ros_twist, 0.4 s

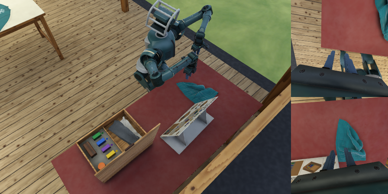R 373 -182 214, -1 1 -100, 17 99 1, 29. L 312 142 148, 0 0 -100, -40 -92 0, 29. Base. Camera 663 -1248 1485, -31 47 -82, 86 51 -3

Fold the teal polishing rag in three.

right_twist: {linear: {x: -0.012, y: 0.007, z: -0.024}, angular: {x: 0.00, y: 0.00, z: 0.19}}
right_gripper: {position: 0.029}
left_twist: {linear: {x: 0.014, y: -0.016, z: -0.007}, angular: {x: 0.00, y: 0.00, z: -0.28}}
left_gripper: {position: 0.029}
cmd_vel: {linear: {x: 0.000, y: 0.000}, angular: {z: 0.000}}
